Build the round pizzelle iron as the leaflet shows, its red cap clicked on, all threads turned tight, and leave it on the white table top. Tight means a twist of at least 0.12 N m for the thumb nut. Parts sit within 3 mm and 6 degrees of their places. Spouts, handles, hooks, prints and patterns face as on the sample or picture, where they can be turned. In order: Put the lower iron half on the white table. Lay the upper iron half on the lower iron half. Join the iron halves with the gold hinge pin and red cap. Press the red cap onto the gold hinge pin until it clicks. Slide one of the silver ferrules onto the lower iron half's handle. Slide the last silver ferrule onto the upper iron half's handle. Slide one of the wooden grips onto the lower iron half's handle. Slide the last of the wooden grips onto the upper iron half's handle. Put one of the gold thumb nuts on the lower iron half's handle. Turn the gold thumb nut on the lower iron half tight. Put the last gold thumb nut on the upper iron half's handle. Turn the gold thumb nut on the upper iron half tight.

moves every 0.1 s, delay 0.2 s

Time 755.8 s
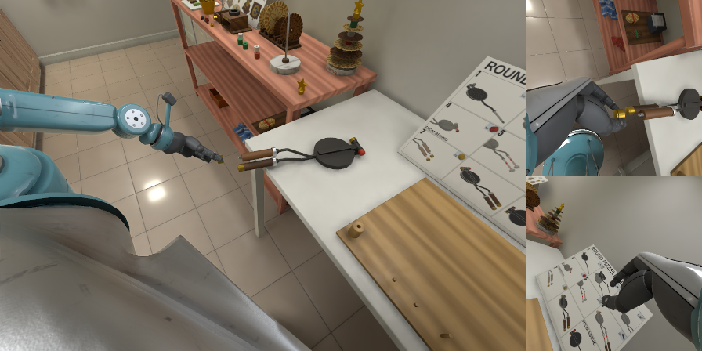C552 R631558303521587545536450579012t515528624i515567626m506544574e600583217 L469613353591534475516418444008t515469624i515437626m506455563e383538306 E538552

B468550504
B467552504
L499500500 B467551504
B469548503
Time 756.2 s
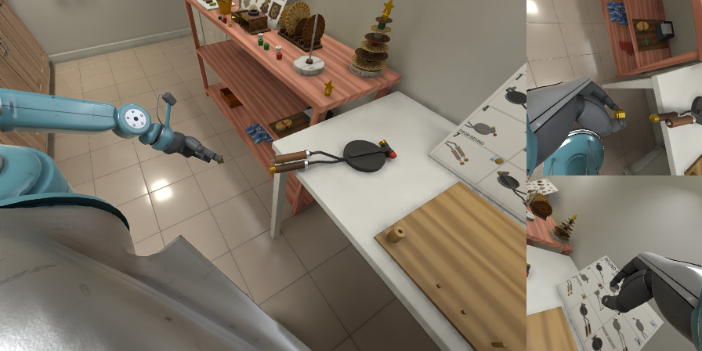C552 R631557303521587545536450579012t515528624i515567626m506544574e599583218 L469613353591534475516418444008t515469624i515437626m506455563e383538306 E538552

B473543503
B477536503
B483527502
B489517501
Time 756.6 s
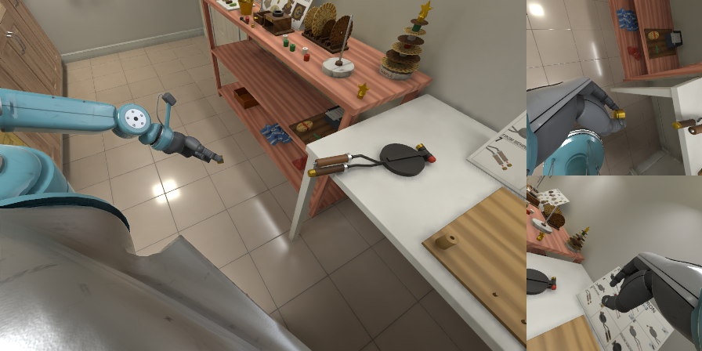C552 R631557303521587545536450579012t515528624i515567626m506544574e603583217 L469613353591534475515418444008t515469624i515437626m506455563e387538306 E538552

hold
hold
hold
hold
